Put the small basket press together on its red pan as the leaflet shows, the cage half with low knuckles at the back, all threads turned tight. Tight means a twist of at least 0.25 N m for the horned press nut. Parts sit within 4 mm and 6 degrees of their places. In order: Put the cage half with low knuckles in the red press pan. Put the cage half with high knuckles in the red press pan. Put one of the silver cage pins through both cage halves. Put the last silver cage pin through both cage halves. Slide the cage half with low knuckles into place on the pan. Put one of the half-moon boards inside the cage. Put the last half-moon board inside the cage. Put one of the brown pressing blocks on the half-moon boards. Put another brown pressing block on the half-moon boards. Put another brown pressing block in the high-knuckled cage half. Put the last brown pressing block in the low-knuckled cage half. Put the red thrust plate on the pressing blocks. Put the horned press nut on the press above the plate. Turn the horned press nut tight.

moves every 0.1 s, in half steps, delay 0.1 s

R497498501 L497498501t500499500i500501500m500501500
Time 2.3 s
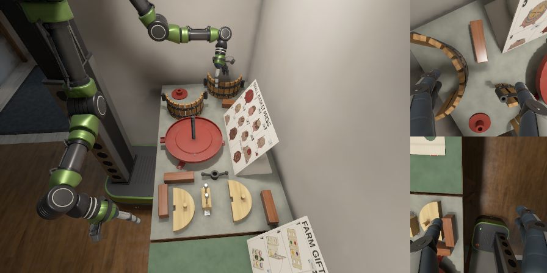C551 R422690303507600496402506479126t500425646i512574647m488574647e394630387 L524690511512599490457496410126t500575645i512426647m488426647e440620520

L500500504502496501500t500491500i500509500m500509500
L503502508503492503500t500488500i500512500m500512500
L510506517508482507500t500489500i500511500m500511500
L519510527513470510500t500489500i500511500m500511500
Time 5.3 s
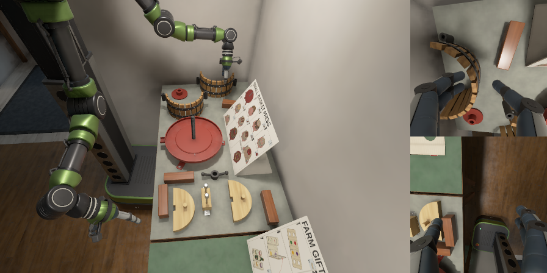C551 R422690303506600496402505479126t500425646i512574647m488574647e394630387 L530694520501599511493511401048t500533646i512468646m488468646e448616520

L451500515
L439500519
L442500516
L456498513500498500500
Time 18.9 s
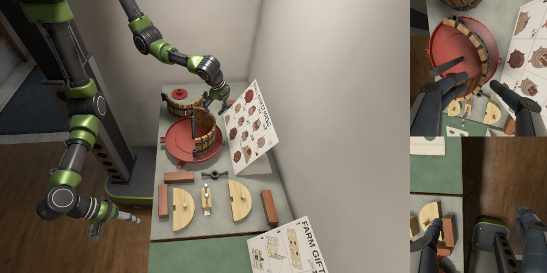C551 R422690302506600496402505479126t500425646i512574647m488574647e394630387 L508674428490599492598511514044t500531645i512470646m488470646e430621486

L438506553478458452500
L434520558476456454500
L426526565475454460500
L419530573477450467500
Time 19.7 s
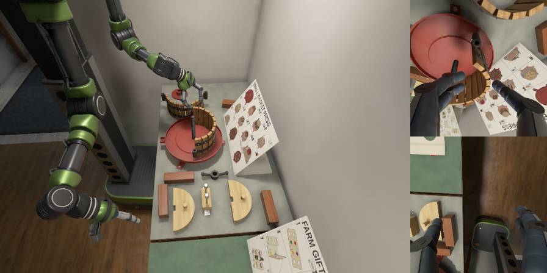C551 R422690303507600496402506479126t500425646i512574647m488574647e394630387 L483681452536591478573487567048t500533645i512468646m488468646e394631518

L412546579495436507500
L419552573499434508500
L426554565501436507500
L439550555502442505500
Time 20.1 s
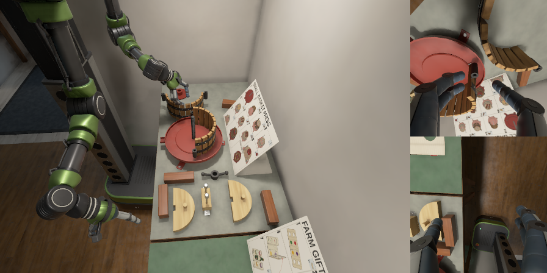C551 R422690303507600496402506479126t500425646i512574647m488574647e394630387 L469689465539591491542491590048t500533645i512468646m488468646e390630525

L453540542503456503500
L469528529504470501500
L483516515502484501500
L493508508
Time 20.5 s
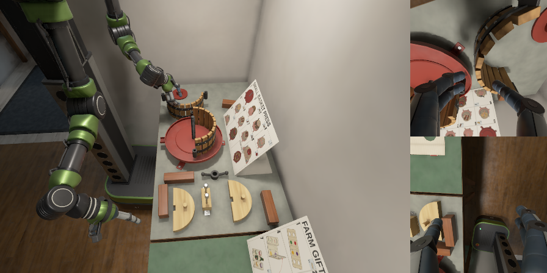C551 R422690303507600496402506479126t500425646i512574647m488574647e394630387 L462695471540592501521490597048t500533645i512468646m488468646e390630525

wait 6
L499500502
hold
hold
L497510501499498502500t500496500i500505500m500505500
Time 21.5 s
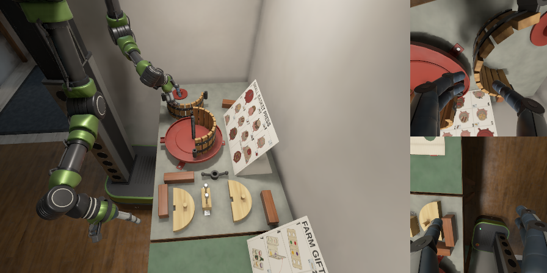C551 R422690303507600496402506479126t500425646i512574647m488574647e394630387 L462695472539592501521490597048t500533645i512468646m488468646e390630525

L498524499
L498542499
L500552500t500496500i500505500m500505500
L499548502t500496500i500505500m500505500
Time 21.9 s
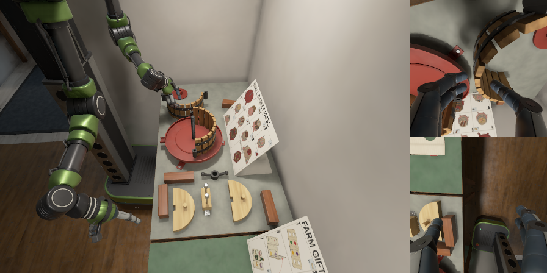C551 R422690303507600496402506479126t500425646i512574647m488574647e394630387 L462702471539592501520490597039t500529645i512473646m488473646e391630523

L499538502
Lt500496500i500504500m500505500
Lt500496500i500504500m500505500
Li500504500
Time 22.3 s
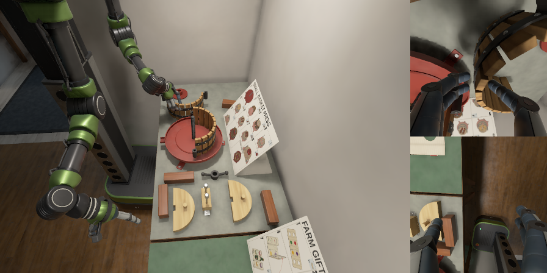C551 R422690302507600496402505479126t500425646i512574647m488574647e394630387 L462707471539592501520490597029t500524645i512478646m488478646e392630522

Lt500496500i500504500m500505500
L499500502t500496500i500504500m500505500
Li500504500
Lt500496500i500504500m500505500
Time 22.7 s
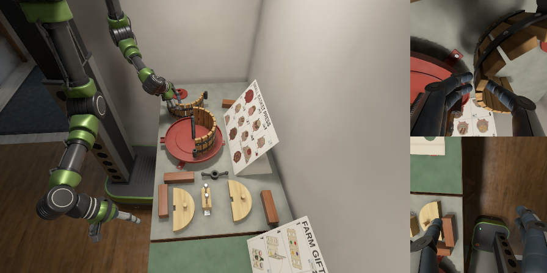C551 R422690303507600496402506479126t500425646i512574647m488574647e394630387 L462707471539592501520490597020t500520645i512483646m488484646e392630522

Lt500496500i500504500m500505500
Li500504500
Lt500496500i500504500m500505500
Li500504500m500505500
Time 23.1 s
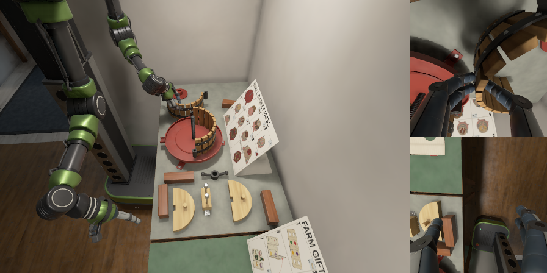C551 R422690302507600496402506479126t500425646i512574647m488574647e394630387 L462707471539592501520490597011t500515645i512487646m488488647e392630522

Lt500496501i500505500m500499500
L499500504500498500500t500496501i500499500m500499500
L499500504t500495498i500505498m500507497
Lt500483490i500514493m500518492
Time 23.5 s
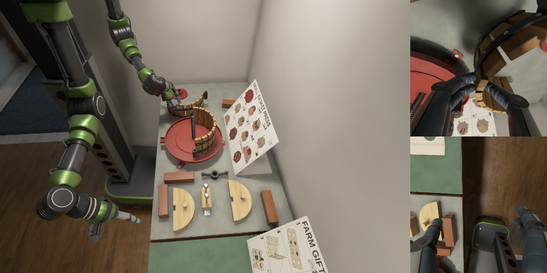C551 R422690302507600496402506479126t500425646i512574647m488574647e394630387 L462707471539592502519490598008t500513646i512487647m488488647e392630522

L499498502t500473482i500524487m500527486
L499486502t500471481i500525487m500527486
L499468502500502500500
L500438506500508496500
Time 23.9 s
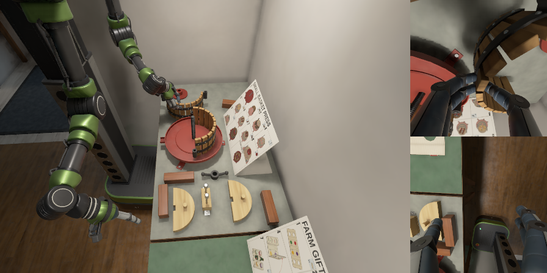C551 R422690302506600496402505479126t500425646i512574647m488574647e394630387 L462705471538592501520491598004t500512644i512490645m488491646e392630522

L503412510500516494500m500525487
L508384512502526490500
L513372512505532487500
L519366507508532486500
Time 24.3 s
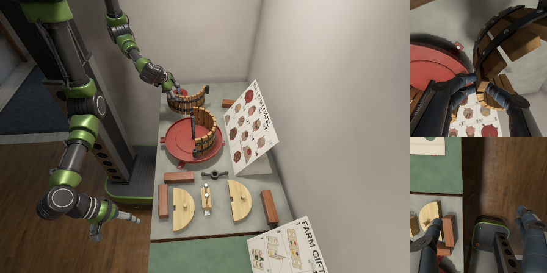C551 R422690303507600496402505479126t500425646i512574647m488574647e394630387 L464687473542591496532489594004t500512644i512490645m488491646e387629529

L524368499512530487500
L529370486514530491500
L535374473514534493500
L537382457510542496500
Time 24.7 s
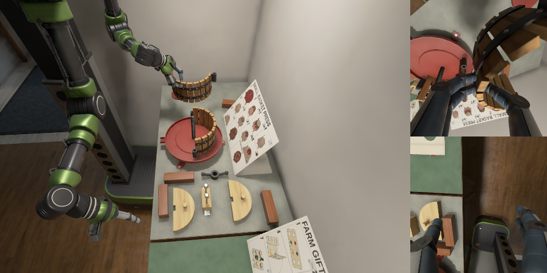C551 R422690303507600496402506479126t500425646i512574647m488574647e394630387 L469664470546589493549481585004t500512644i512490645m488491646e386629530

L534392442506550496500
L526404424503556499500
L512414410499556502500
L497428395497552503500
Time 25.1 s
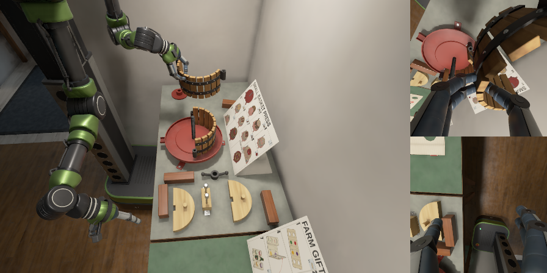C551 R422690303507600496402505479126t500425646i512574647m488574647e394630387 L474647458541589481573480565004t500512644i512490645m488491646e391630523

L479444390495546502500
L462472401493548501500
L450498422488554502500
L445530459487560499500
